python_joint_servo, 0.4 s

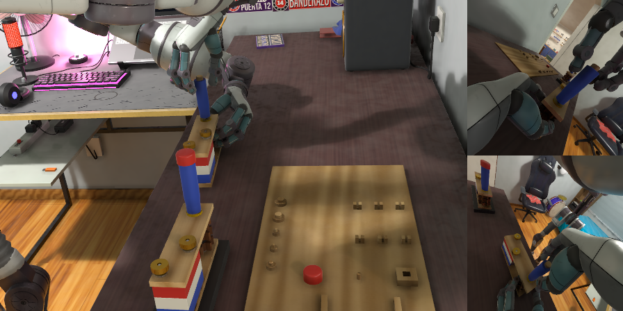R joints 92 -6 -96 64 108 -109 -137, 573 195 183, -1 0 -100, -86 -50 1, 41, tips 21 27 153, 33 88 155, 9 89 154. L joints 54 45 -67 66 142 -74 -34, 580 199 43, -69 -61 -38, -67 74 1, 37, tips 23 -28 153, 30 -85 154, 6 -87 154. Torso joints 548. Base. Camera 666 -1069 634, -2 89 -46, 100 -2 -10
right.servo_j([1.599, -0.100, -1.672, 1.116, 1.885, -1.911, -2.393])
right.gripper.move(0.041)
right.move_thumb(0.021, 0.027, 0.153)
right.move_index(0.033, 0.088, 0.155)
right.move_middle(0.009, 0.089, 0.154)
left.servo_j([0.944, 0.785, -1.162, 1.146, 2.475, -1.289, -0.592])
left.gripper.move(0.037)
left.move_thumb(0.023, -0.028, 0.153)
left.move_index(0.030, -0.085, 0.154)
left.move_middle(0.006, -0.087, 0.154)
torso.move(0.548)
base.move(0.000, 0.000, 0.000)

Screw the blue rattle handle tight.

right.servo_j([1.601, -0.099, -1.671, 1.116, 1.886, -1.914, -2.391])
right.gripper.move(0.032)
right.move_thumb(0.021, 0.033, 0.153)
right.move_index(0.033, 0.083, 0.155)
right.move_middle(0.009, 0.085, 0.154)
left.servo_j([0.944, 0.785, -1.162, 1.147, 2.474, -1.288, -0.591])
left.gripper.move(0.023)
left.move_thumb(0.024, -0.044, 0.150)
left.move_index(0.030, -0.076, 0.152)
left.move_middle(0.006, -0.081, 0.152)
